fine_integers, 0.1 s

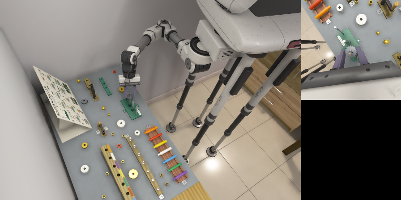R 575 -40 108, 4 37 -93, 99 -11 0, 35. Base. Camera 761 652 1056, -25 -54 -81, -95 29 10
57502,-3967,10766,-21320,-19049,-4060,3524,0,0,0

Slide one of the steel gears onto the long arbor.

57451,-3978,8657,-21320,-19045,-4062,2527,2,-1,-1
